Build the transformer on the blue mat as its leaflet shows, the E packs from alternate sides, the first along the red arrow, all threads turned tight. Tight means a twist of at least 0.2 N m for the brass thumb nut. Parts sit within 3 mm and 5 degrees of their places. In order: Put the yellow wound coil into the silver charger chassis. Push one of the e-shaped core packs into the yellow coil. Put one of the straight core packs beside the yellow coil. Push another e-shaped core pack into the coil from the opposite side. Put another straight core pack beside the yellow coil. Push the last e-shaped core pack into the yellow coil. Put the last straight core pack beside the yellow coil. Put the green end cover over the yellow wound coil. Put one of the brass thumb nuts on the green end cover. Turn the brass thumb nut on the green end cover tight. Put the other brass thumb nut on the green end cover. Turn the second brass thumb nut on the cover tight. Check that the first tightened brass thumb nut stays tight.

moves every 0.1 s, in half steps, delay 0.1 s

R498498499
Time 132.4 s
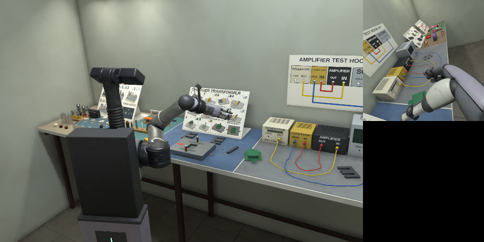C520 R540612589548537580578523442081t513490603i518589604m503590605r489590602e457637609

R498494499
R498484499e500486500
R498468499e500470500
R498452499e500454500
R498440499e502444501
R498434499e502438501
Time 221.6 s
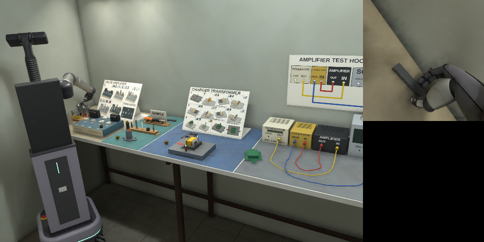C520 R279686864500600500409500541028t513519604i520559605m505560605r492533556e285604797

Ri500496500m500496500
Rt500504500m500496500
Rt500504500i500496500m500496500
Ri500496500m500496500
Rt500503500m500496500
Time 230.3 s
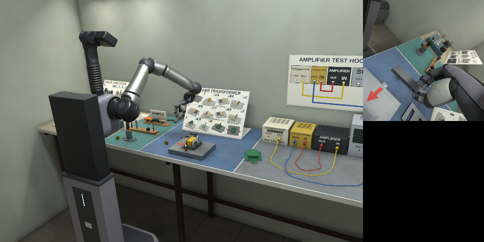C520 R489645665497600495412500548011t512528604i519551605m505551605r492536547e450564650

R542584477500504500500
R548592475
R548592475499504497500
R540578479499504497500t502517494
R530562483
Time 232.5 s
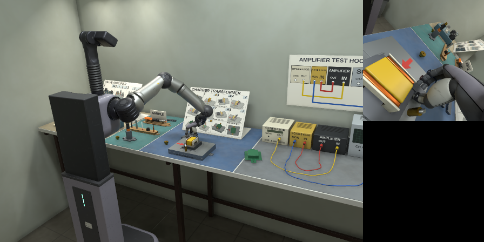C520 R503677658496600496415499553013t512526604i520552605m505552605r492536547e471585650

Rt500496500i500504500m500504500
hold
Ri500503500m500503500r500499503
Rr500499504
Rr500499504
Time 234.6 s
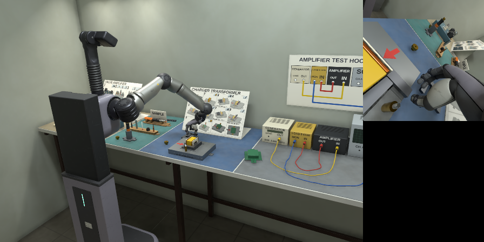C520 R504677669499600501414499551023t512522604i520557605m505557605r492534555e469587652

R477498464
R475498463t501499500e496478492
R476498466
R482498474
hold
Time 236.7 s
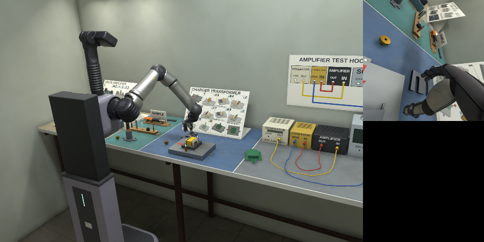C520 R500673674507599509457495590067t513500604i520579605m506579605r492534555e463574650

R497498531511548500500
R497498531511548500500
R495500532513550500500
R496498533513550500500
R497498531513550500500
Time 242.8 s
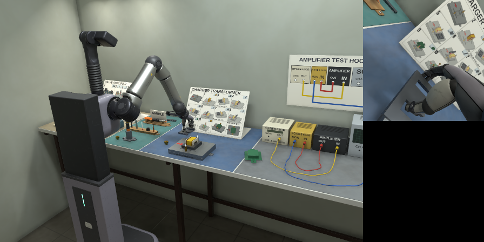C520 R498670678500600500555500584059t513505605i520576605m506576605r492536547e459560640

R465492376499494502500e508476450
R471512400e519498473
R479526430499496502500
R487526461
hold
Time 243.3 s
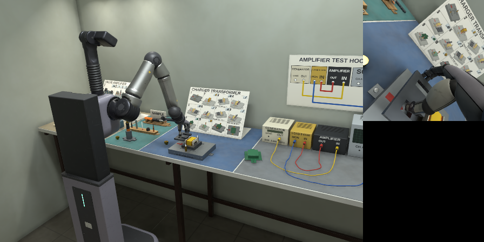C520 R492670656500600501552499586059t513505605i520576605m506576605r492536547e460556632

hold
hold
hold
hold
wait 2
R499498502
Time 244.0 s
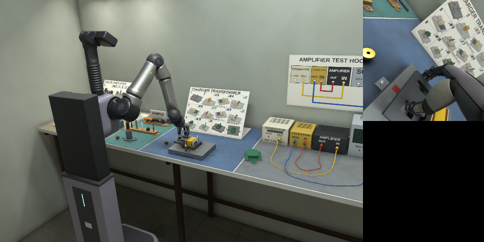C520 R492672653500600501551500586059t513505605i520576605m506576605r492536547e462558633

R499498504
hold
hold
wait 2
R497500497501500503500
R500504496500502504500
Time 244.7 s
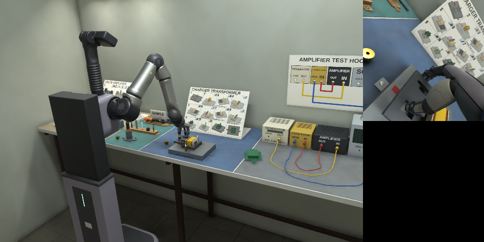C520 R492673654499600501551500586059t513505605i520576605m506576605r492536547e462558633

R503504492
R510502491
R517498487501500503500
R523498483
R528496481
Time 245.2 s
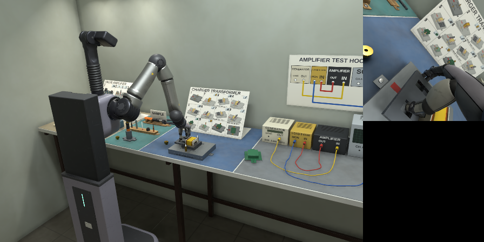C520 R493674653497600501552500586059t513505605i520576605m506576605r492536547e465559631

R528498481
R520498486497500497500
R511502493496500494500t501516499i500491500m499492500
Rt500505500i500497500m500497500
Rt500499500i500501500m500501500
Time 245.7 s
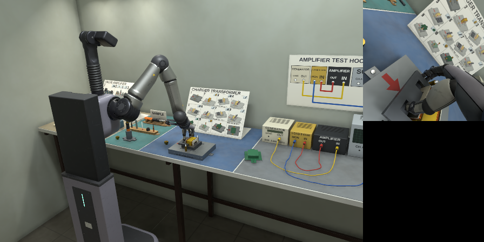C520 R499674649498600500552501586059t513505605i520576605m505577605r492536547e468559627

Rt500498500i500502500m500502500
Rt500497500i500504500m500504500
hold
Rt500497500
Ri500499500m500499500r500499504
hold
Rr500499504
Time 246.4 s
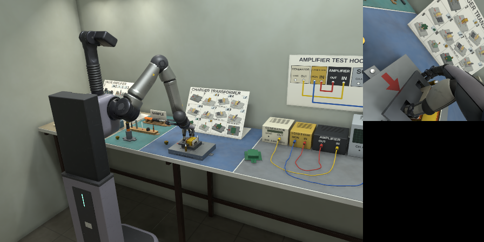C520 R499674649499600500552501586068t513500604i520580605m506581605r492536547e468559628

Rr500499504
hold
hold
R495480507501500498500
R490464515
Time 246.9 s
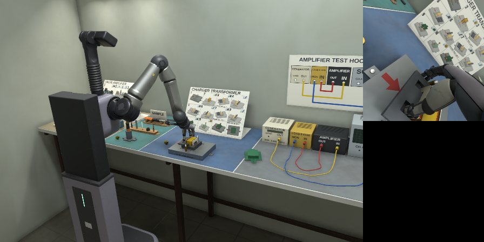C520 R499674649499600500552501586067t513499604i520579605m505579605r492534554e468559628

R470462540
R454478562r500500501
R452504566
R464524551r500500501
R487530525r500500501
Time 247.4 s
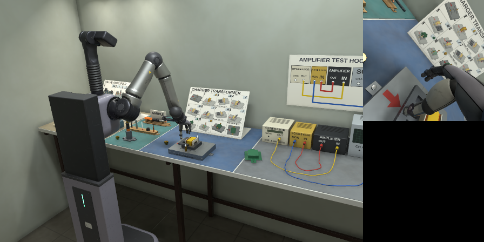C520 R494669656500600500552500586067t513499604i520579605m505579605r492534554e460556632

R508526503
R521516489
R530508481
R534502478
R532500478
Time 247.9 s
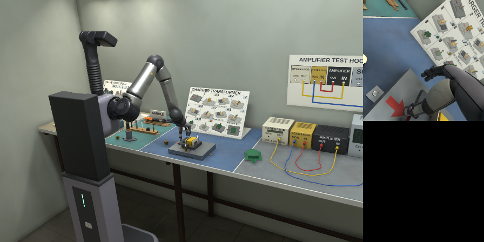C520 R494674659500600500552500586067t513499604i520579605m505579605r492534555e463560636

R523498483t498501500
R514498490
Rt497501500
Rt496501500
hold
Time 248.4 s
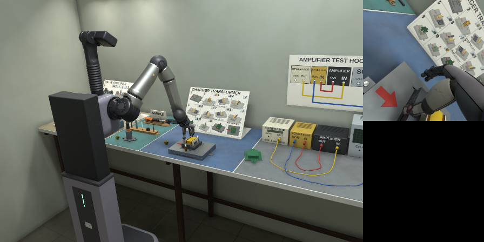C520 R499674656500600500552500585067t514499605i520579605m505579605r492534555e466560632

hold
hold
R497496501501498498500
R490478505503498497500t498500500
R486456510505496493500
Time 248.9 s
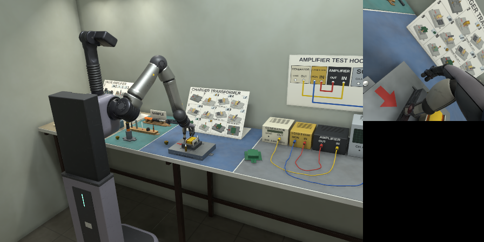C520 R499674656500600500552500586066t512500605i520579605m505579605r492534555e466560632

R491428512511494487500e451454482
R500410511517490478500t501499500e446450474
R509400510519486471500e445450465
R514398507520484469500t502503500i500495500m500496500e447454459
R515412506519486473500t501511500i500487500m500488500e456462463
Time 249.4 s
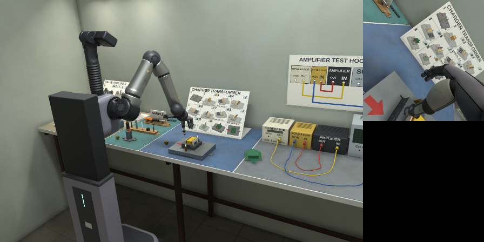C520 R498663658508599507548490587067t511500605i520579605m505579605r492534555e458552628

R511430504515490478500i500487500m500488500e466472470
R507456505509494486500t500511500i500488500m500488500
Rt500510500i500495500m500490500
Rt500509500i500495500m500495500
Rt500503500i500496500m500496500
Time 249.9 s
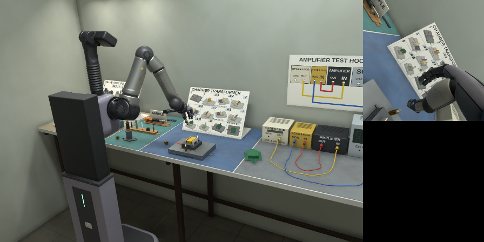C520 R502648659523596519538474589041t512511605i520564605m505565605r492534555e451547623

Rt500503500
Rt501504499m500496500
Ri500499500m500498500 B503503499
Rt500501500m499500500 B511512497
Rm500501500 B522525494
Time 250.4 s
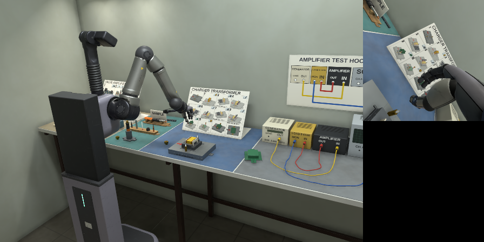C520 R502648660523595519538473589027t513520604i520560605m505559605r492534555e451547623

B531535492
B535540491
B534539491
B528533493
B518521495
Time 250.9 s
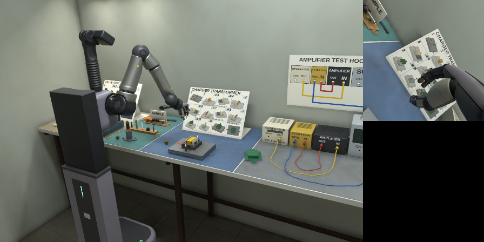C520 R495648678524595518540474588028t513519605i520559605m505559605r492534555e444547642

hold
hold
hold
hold
hold
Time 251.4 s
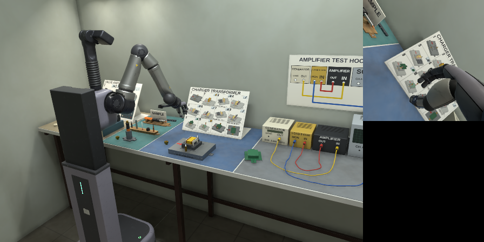C520 R494648683524595518541473587028t513519605i520559605m505559605r492534555e442547648

R496498505
hold
hold
R492498527499500502500
R485498558496500505500
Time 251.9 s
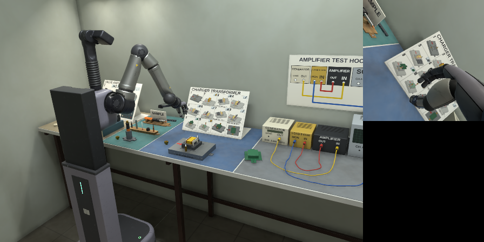C520 R494648683524595518541473587028t513519605i520559605m505559605r492534555e442547648

R477498596493500506500
R471498619493500508500
R467498635492500510500
R465498641491500512500
R464498642491500512500
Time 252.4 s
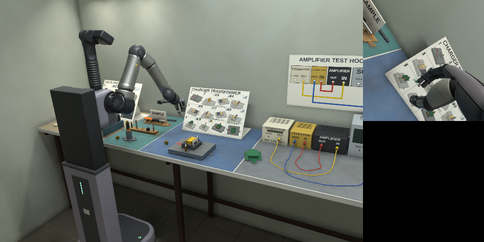C520 R490648700519597514542479588028t513519605i520559605m505559605r492534555e437548656

R464498642493500512500
R464498642494500511500
R466496643494500511500
R467496641494500511500
R467496641494500511500
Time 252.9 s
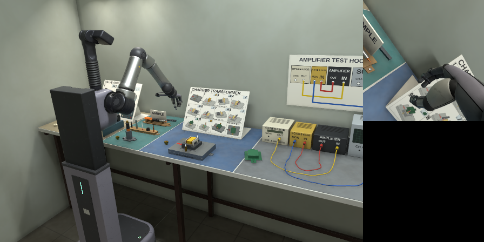C520 R483648729511599508544487589028t513519605i520559605m505559605r492534555e438553664

R467496641492500510500
R467500641491500512500
R468512638494500511500
R471530626494500511500
R477558598495500507500
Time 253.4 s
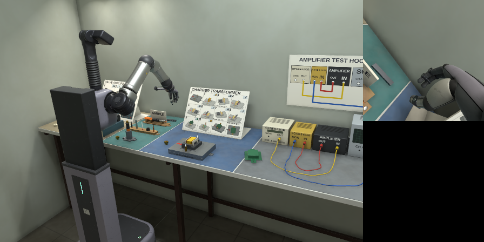C520 R477648755504600503544496590028t513519605i520559605m505559605r492534555e447566674

R481580568498500506500
R489586536
R494576517
R498550506
hold
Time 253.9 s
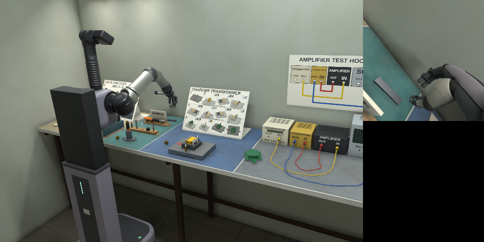C520 R473662771499600500544501590028t513519605i520559605m505559605r492534555e448584685

R498508499
hold
hold
hold
hold
